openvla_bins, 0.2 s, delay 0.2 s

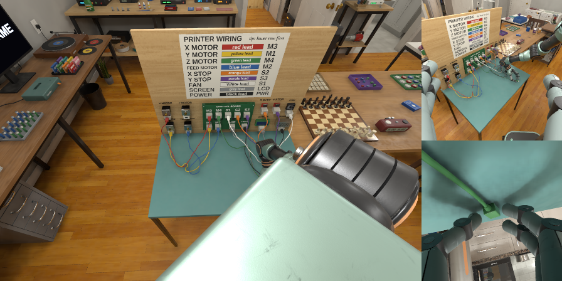R 295 256 867, 21 96 17, 98 -20 -7, 25, tips 0 -21 146, 12 20 147, -12 21 146. L -351 31 220, 70 -33 63, 68 57 -46, 126, tips 0 75 145, 12 -74 147, -12 -74 147. Base. Camera 861, 0 -62 -78

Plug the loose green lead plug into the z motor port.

128 128 128 128 128 128 51 128 128 128 128 128 128 128 128 128 128 128 128 128 128 128 255 128 128 128 128 128 128 128 128 128 128 128 128
